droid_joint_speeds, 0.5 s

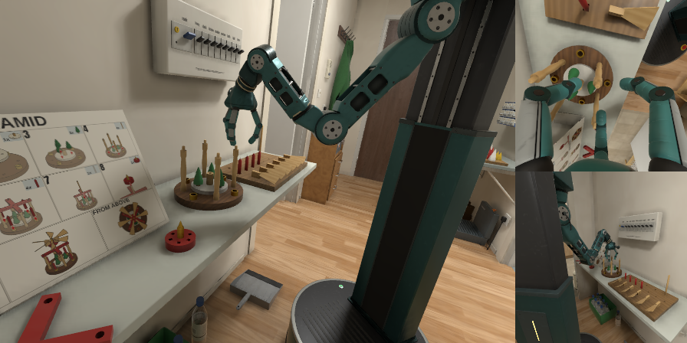R joints 25 29 107 -27 -102 -150, 473 -239 950, 1 0 -100, -36 93 0, 66, tips 0 -42 153, 36 21 153, -36 21 153. Torso joints 667. Base. Camera 736 501 1112, -40 -86 -32, -92 39 9

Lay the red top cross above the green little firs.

[-0.36, -0.17, 0.16, -0.25, -0.14, 0.26, 0.54, 0.000, 0.000, 0.000, 0.000, 0.000, 0.000, 0.000, 0.000, 0.000, 0.000, 0.000, 0.000, 0.000]
